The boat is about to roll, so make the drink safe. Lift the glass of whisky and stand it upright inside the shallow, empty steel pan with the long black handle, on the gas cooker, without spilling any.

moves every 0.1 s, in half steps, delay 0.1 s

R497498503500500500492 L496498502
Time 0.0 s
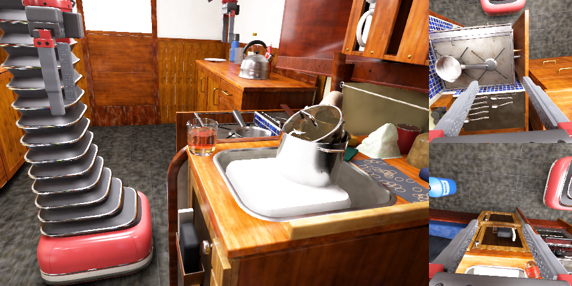C523 R440532361500600500475500597080e437451409 L515510555500600500475500597080e472436578

R502498507500504497500 L497498500
R510498512498508493484
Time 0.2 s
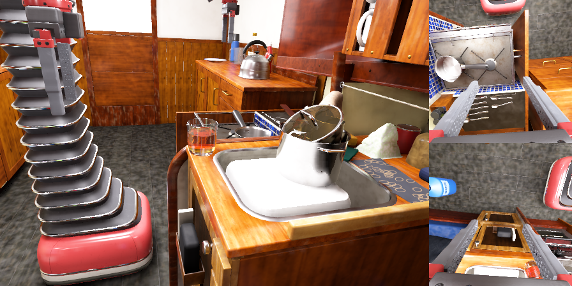C523 R440532361500600500475500597080e437451409 L515510554500600500475500597080e472436578

R526500528500514489500
R545502545498518484500
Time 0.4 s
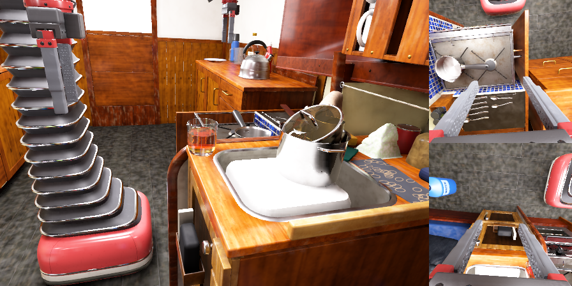C523 R441532362502600500477501597064e437450410 L515510554500600500475500597080e472436578

R547504550500518486500
R532504539e517516538 Le504500498
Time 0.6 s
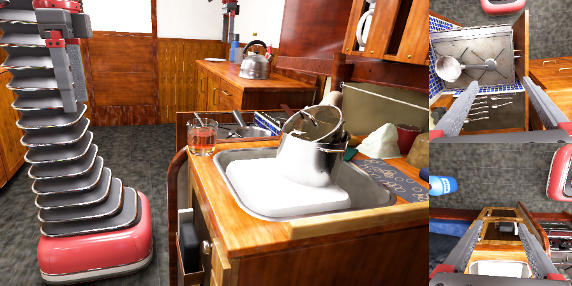C523 R445532366506600499482502598064e438449412 L515510554500600500475500597080e472436578

Re506538525 Le504500498
Re498550514
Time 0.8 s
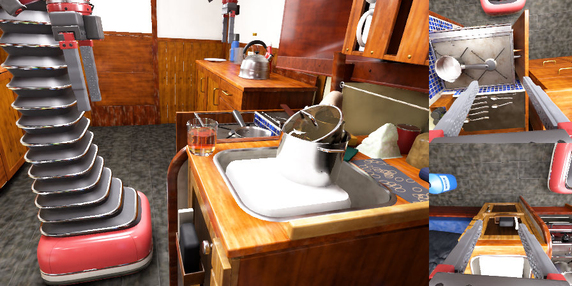C523 R448533369509600499486502599064e440448416 L515510554500600500475500597080e472436578

R497498500e490546507
Re485544505
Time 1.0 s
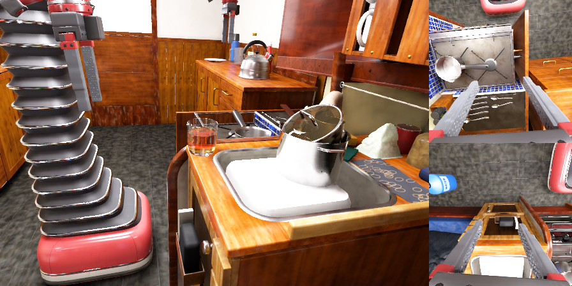C523 R447533369509600499486502599064e439454418 L515510554500600500475500597080e472436578

R499498501e479546502
Re475544501
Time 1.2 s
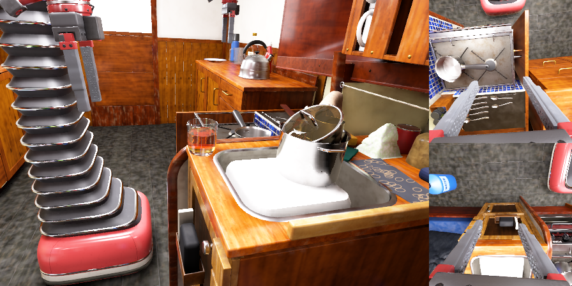C523 R447533369509600499486502599064e438456418 L515510554500600500475500597080e472436578

Re473540499
Re470538494
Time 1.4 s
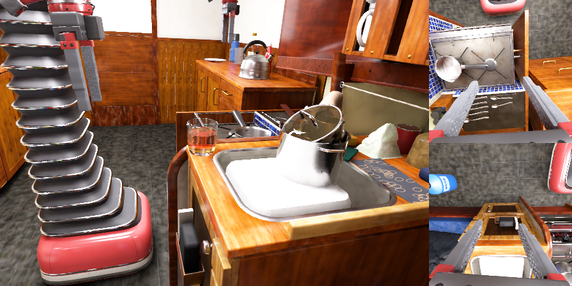C523 R448533369509600499486502599064e436459419 L515510554500600500475500597080e472436578

Re467538491
Re463536493
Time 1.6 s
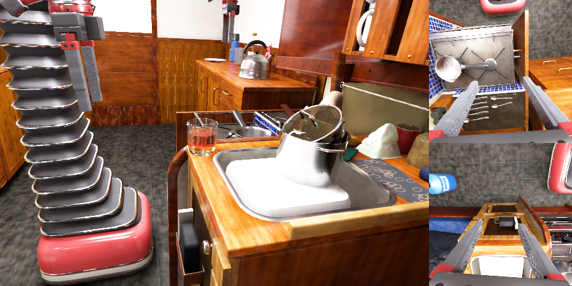C523 R448533369508600499486502599064e434462418 L515510554500600500475500597080e472436578

R497498503e467532491
Re467532488
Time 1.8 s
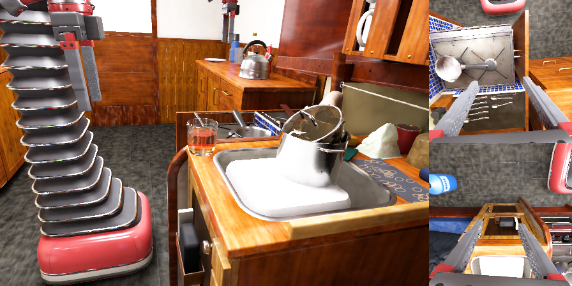C523 R448533369508600499486502599064e431465418 L515510554500600500475500597080e472436578

Re473528485
Re477526486
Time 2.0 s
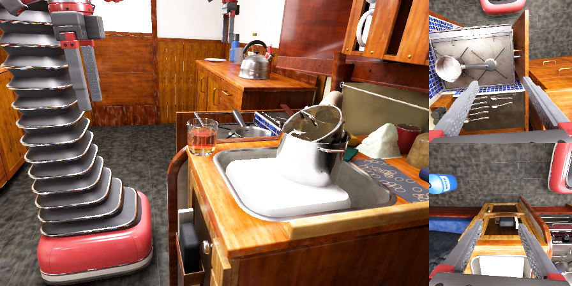C523 R448533369508600499486502599064e429467417 L515510554500600500475500597080e472436578

R502498504500500497493e481524488
R523500525498508493500
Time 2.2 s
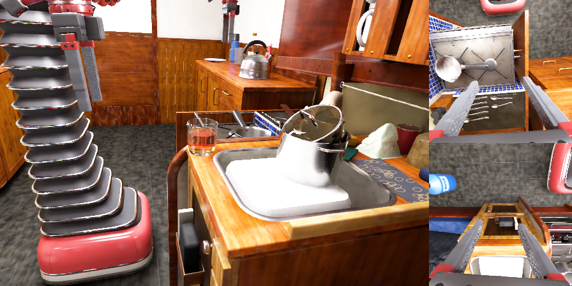C523 R447533369508600499486502599064e426470416 L515510554500600500475500597080e472436578

R552504555498516487485
R579512586498524482500e462544549
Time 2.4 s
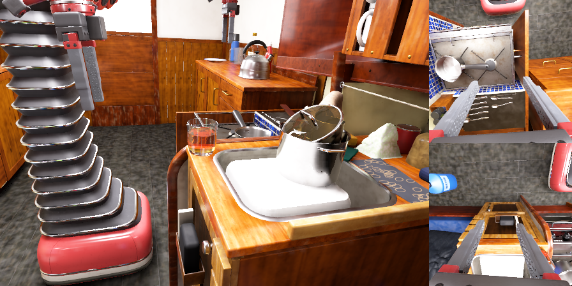C523 R449533370510599498488503599050e424472416 L515510554500600500475500597080e472436578

R593514599499528477492e460542553
R599514605499528475500e465540552 Le504498496
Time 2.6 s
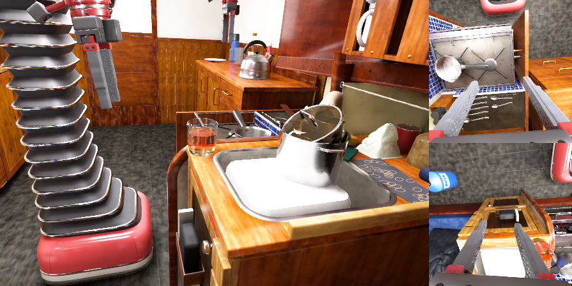C523 R456534377514599496495505600042e421476419 L515510554500600500475500597080e472436578

R599512605501530473492
R602514605501530473500e479536549
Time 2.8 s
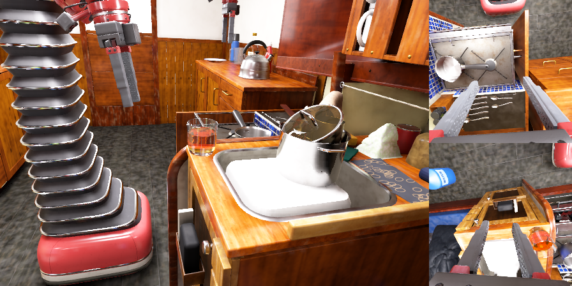C523 R464535385520598494503505600034e418479423 L515510554500600500475500597080e472436578

R601518606501530473493e489538550
R600520603501530473500e500538550
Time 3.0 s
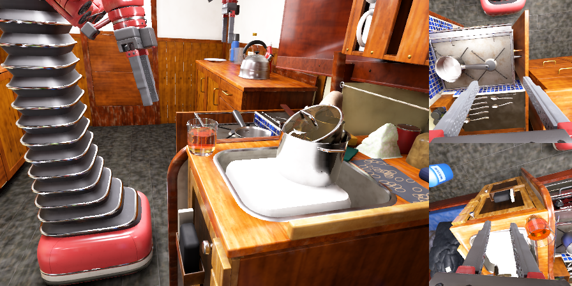C523 R472537393526596492512505599027e416482427 L515510554500600500475500597080e472436578

R596528602501528476500
R584536588501528476500
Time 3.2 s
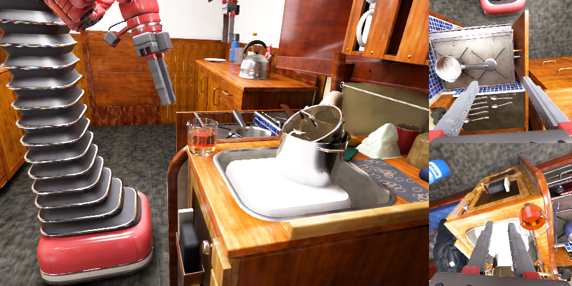C523 R480539402532594489520504598026e415485431 L515510554500600500475500597080e472436578

R573542574499524477500
R549544550499522480500
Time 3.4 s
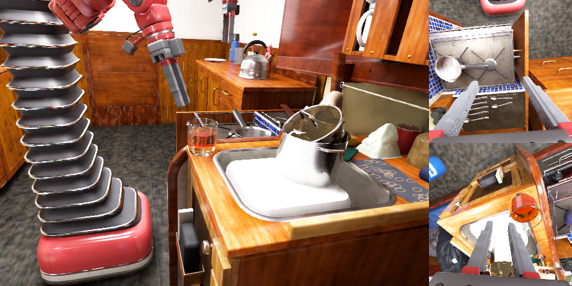C523 R488543411538592486530502596026e417490437 L515510554500600500475500597080e472436578

R529538527500520483500
R513522512498514487500
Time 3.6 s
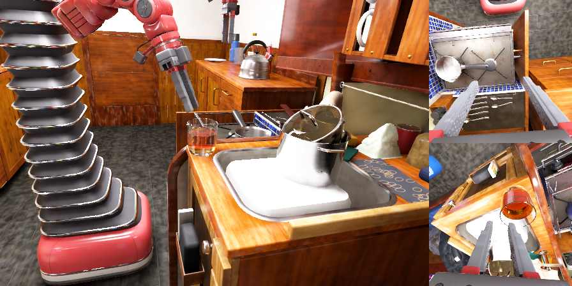C523 R491546413541590484534501594026e417492439 L515510554500600500475500597080e472436578

R503512506
hold
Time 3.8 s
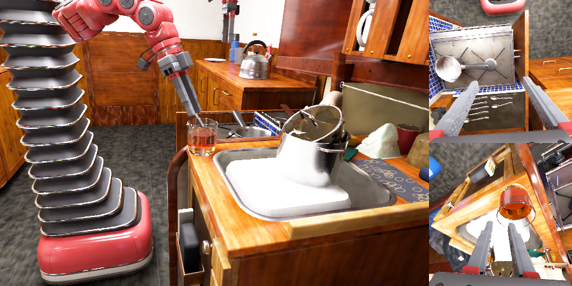C523 R492548414543589483538500593026e416495441 L515510554500600500475500597080e472436578

hold
hold
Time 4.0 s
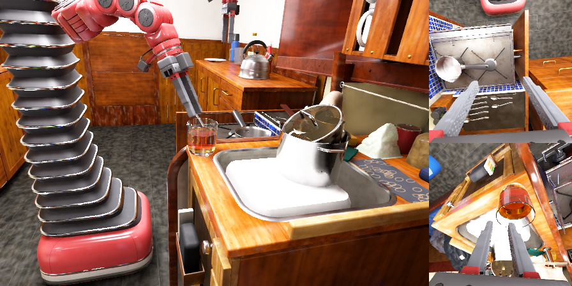C523 R492548414543588482538500592026e416496442 L515510554500600500475500597080e472436578

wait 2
R496494502
hold
R496494502
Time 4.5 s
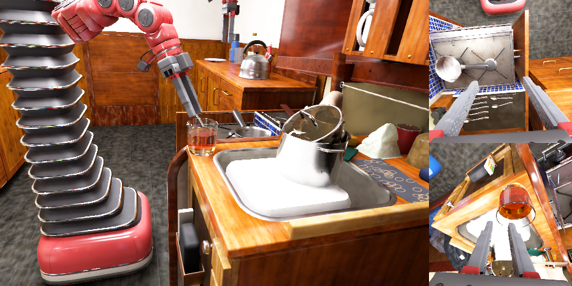C523 R492548414543588482538500592026e415495442 L515510554500600500475500597080e472436578

hold
hold
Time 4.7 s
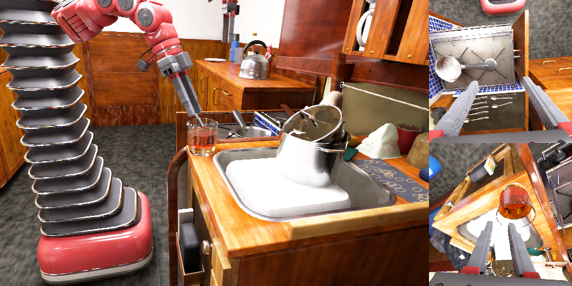C523 R492548414543588482538500592026e415495442 L515510554500600500475500597080e472436578

R501500496
R504506490
R507520484
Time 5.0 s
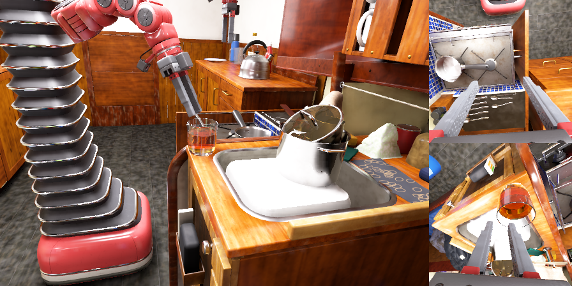C523 R492548414543588482538500592026e415495442 L515510554500600500475500597080e472436578

R505532486500500500490
R501540490
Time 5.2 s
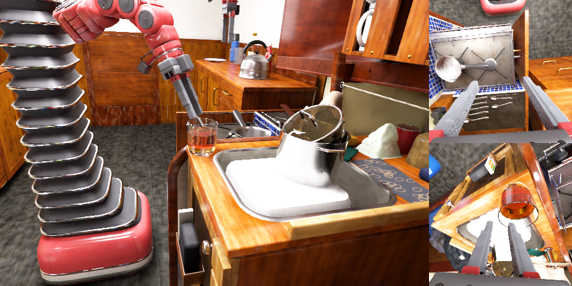C523 R493550412544588482538500592026e416496441 L515510554500600500475500597080e472436578

R498544496
R499538499
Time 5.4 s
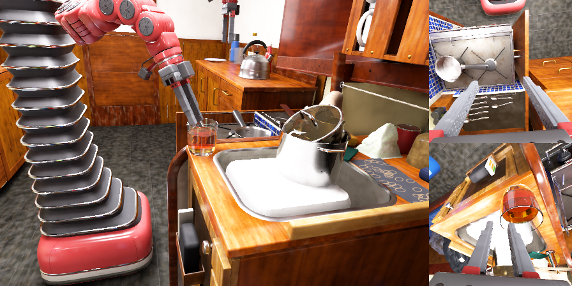C523 R493554411543588483538499592018e417498442 L515510554500600500475500597080e472436578

R497534500
R496524502
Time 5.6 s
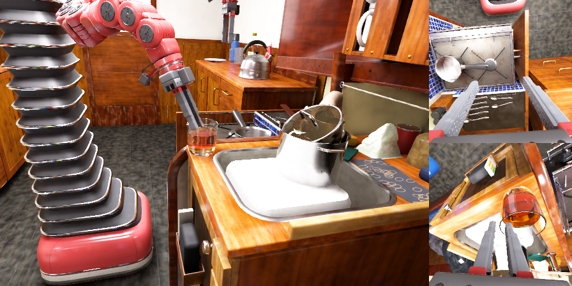C523 R494558411544588482538500592016e418500443 L515510554500600500475500597080e472436578

R496516502
hold
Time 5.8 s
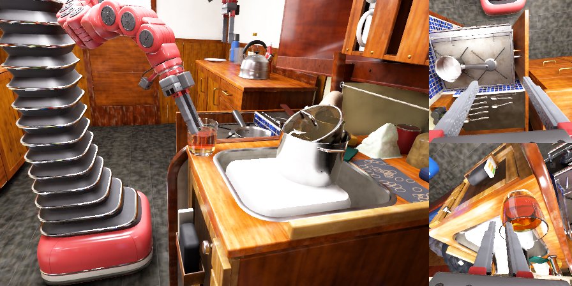C523 R493560411543588482538500592016e418501443 L515510554500600500475500597080e472436578

hold
R499498501
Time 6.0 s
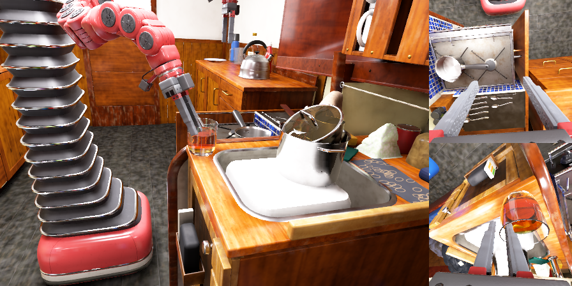C523 R493560411543588482538500592016e418501443 L515510554500600500475500597080e472436578

R499498501500500500484
hold
hold
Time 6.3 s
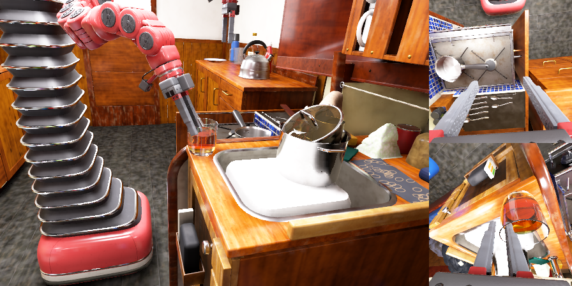C523 R493560411543588482538500592016e418501443 L515510554500600500475500597080e472436578

hold
hold
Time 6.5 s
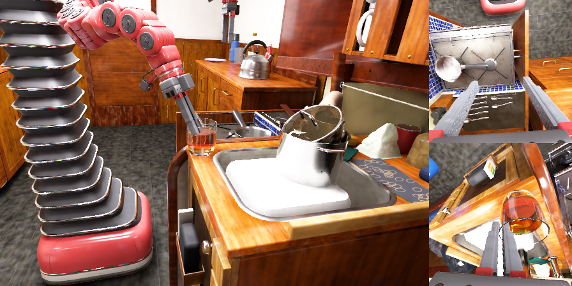C523 R494560411543588482538500592006e418501443 L515510554500600500475500597080e472436578

hold
R497496500499500499500
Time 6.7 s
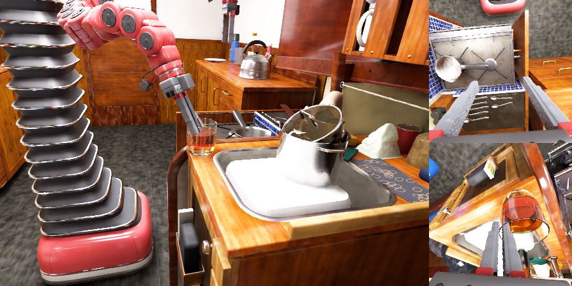C523 R494560411543589483538500592005e418501443 L515510554500600500475500597080e472436578

hold
hold
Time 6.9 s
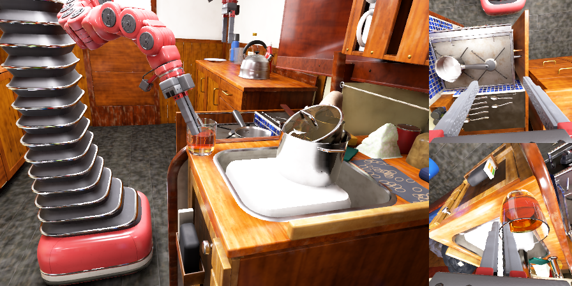C523 R494560411543589483538500592005e418501443 L515510554500600500475500597080e472436578

R497488500
R499478501
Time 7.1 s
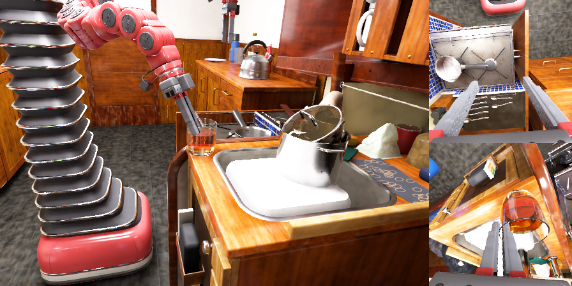C523 R493560411543588482538500592005e418501443 L515510554500600500475500597080e472436578

R500458503
R502440510
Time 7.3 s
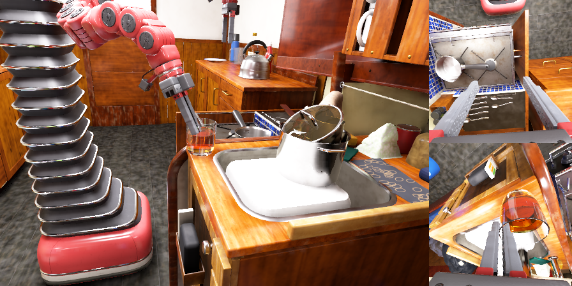C523 R493559411543588482538500592005e418501443 L515510554500600500475500597080e472436578

R511426524
R522426543
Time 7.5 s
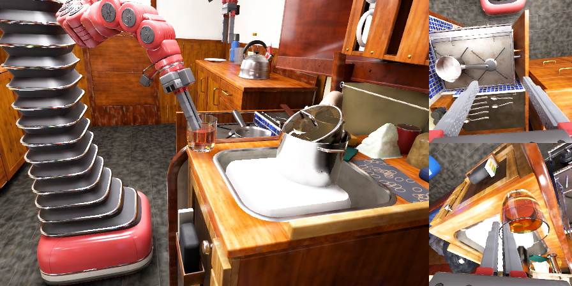C523 R494556411543588482538501592005e417499443 L515510554500600500475500597080e472436578

R543436568
R556456592
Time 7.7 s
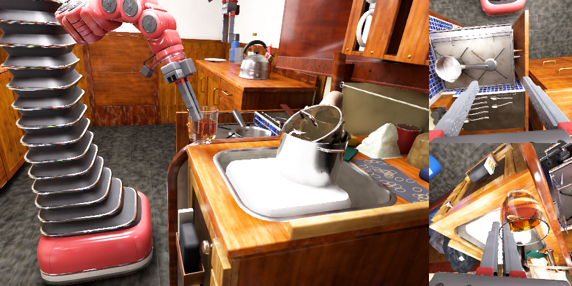C523 R496549415543588481538501592005e419496443 L515510554500600500475500597080e472436578

R568472611
R571486620
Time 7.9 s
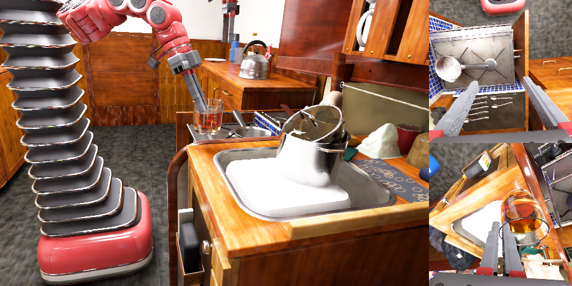C523 R499546420543588481538501592005e421496444 L515510554500600500475500597080e472436578

R573492624e574508550
R574492622e576506553
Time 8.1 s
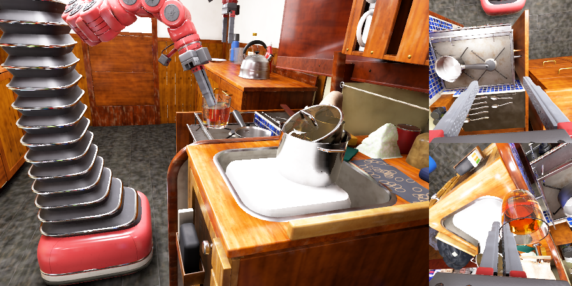C523 R504545429543588481539501592005e427496447 L515510554500600500475500597080e472436578

R574492622
R571494623
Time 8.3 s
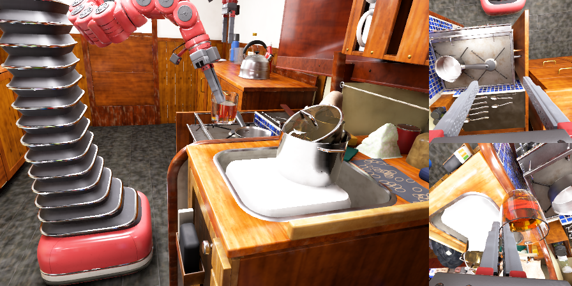C523 R511545439543588481538501592005e433497451 L515510554500600500475500597080e472436578

R573494624
R573494624
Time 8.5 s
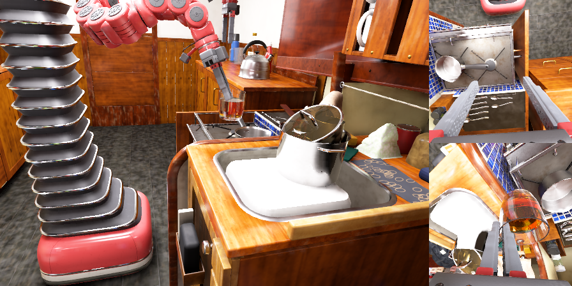C523 R517545449543588481538501592005e439497456 L515510554500600500475500597080e472436578

R573498624
R570506624
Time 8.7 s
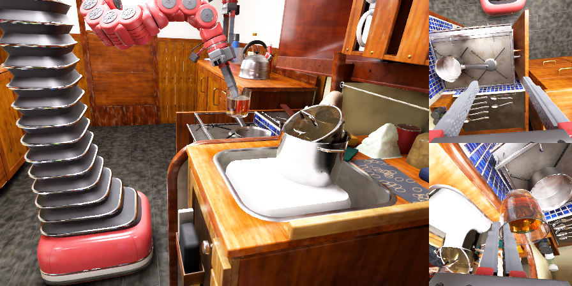C523 R523545458543588481539501592005e446498463 L515510554500600500475500597080e472436578

R564524616
R558540605
